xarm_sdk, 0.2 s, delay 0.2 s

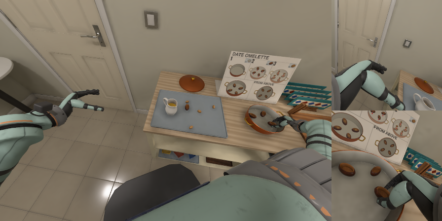R 193 -788 21, 25 19 -95, 61 -79 0, 13, tips 13 21 104, 12 55 105, 6 38 52. L 452 106 286, 13 -88 -45, -99 -16 3, 81, tips 13 10 103, 18 -89 104, 3 -89 105. Base. Camera 114 -28 607, 54 -22 -81, -34 -94 3
right.set_servo_cartesian([193.1, -788.0, 21.3, 180.0, -18.2, 37.5])
right.set_gripper_position(136)
right.move_thumb(13.0, 21.3, 104.1)
right.move_index(12.5, 55.3, 105.1)
right.move_middle(5.8, 38.2, 52.4)
left.set_servo_cartesian([451.7, 106.1, 286.2, 176.2, -63.3, -77.5])
left.set_gripper_position(850)
left.move_thumb(12.7, 10.3, 103.3)
left.move_index(17.8, -89.0, 104.3)
left.move_middle(3.4, -89.5, 105.3)
base.move(0.0, 0.0, 0.0)

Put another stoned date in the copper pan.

right.set_servo_cartesian([193.3, -787.9, 19.1, 179.9, -18.1, 37.5])
right.set_gripper_position(0)
right.move_thumb(13.1, 26.3, 103.1)
right.move_index(13.5, 50.3, 104.1)
right.move_middle(5.8, 37.8, 52.8)
left.set_servo_cartesian([451.5, 106.1, 286.3, 176.4, -63.4, -77.6])
